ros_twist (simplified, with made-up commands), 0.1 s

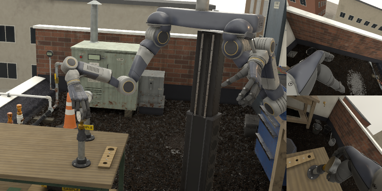R 501 -326 255, 0 0 -100, 36 93 0, 60, tips 15 8 124, 24 84 125, 6 84 125, -10 40 66, -21 39 60. L 422 344 488, 50 -56 -66, -60 -78 20, 96, tips 15 12 123, 21 -106 124, 4 -106 125, -13 -107 122, -28 -104 102. Base. Camera 1568 770 803, -78 -55 -28, -59 81 5

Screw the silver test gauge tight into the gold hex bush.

right_twist: {linear: {x: 0.002, y: 0.004, z: -0.004}, angular: {x: 0.00, y: 0.00, z: -1.88}}
right_gripper: {position: 0.042}
right_thumb: {thumb_x: 0.009, thumb_y: 0.133, thumb_z: -0.039}
right_index: {index_x: -0.009, index_y: -0.061, index_z: -0.005}
right_middle: {middle_x: -0.005, middle_y: -0.055, middle_z: -0.013}
right_ring: {ring_x: 0.000, ring_y: 0.000, ring_z: -0.015}
right_little: {little_x: 0.001, little_y: 0.003, little_z: -0.011}
left_twist: {linear: {x: 0.000, y: 0.000, z: 0.000}, angular: {x: 0.00, y: 0.00, z: 0.00}}
left_gripper: {position: 0.096}
left_thumb: {thumb_x: 0.000, thumb_y: 0.000, thumb_z: 0.000}
left_index: {index_x: 0.000, index_y: 0.000, index_z: 0.000}
left_middle: {middle_x: 0.000, middle_y: 0.000, middle_z: 0.000}
left_ring: {ring_x: 0.000, ring_y: 0.000, ring_z: 0.000}
left_little: {little_x: 0.000, little_y: 0.000, little_z: 0.000}
cmd_vel: {linear: {x: 0.000, y: 0.000}, angular: {z: 0.00}}
